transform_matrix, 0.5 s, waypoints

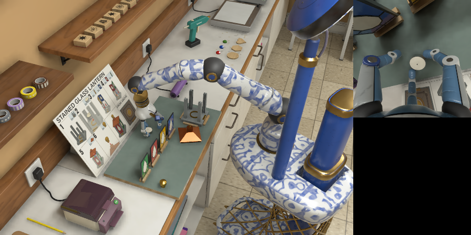R 504 321 42, -11 -16 -98, 54 82 -19, 54, tips 0 -35 147, 30 17 147, -30 18 147. Base. Camera -512 1144 1230, 54 -53 -65, -69 -72 0
matrix: -0.834 0.541 -0.110 0.504 0.552 0.818 -0.160 0.321 0.003 -0.194 -0.981 0.042; gripper: 0.054; thumb: 0.000 -0.035 0.147; index: 0.030 0.017 0.147; middle: -0.030 0.018 0.147
base: 0.000 0.000 0.000

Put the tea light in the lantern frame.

matrix: -0.834 0.542 -0.110 0.504 0.552 0.818 -0.161 0.321 0.003 -0.195 -0.981 0.043; gripper: 0.039; thumb: 0.000 -0.029 0.147; index: 0.023 0.014 0.146; middle: -0.023 0.014 0.146
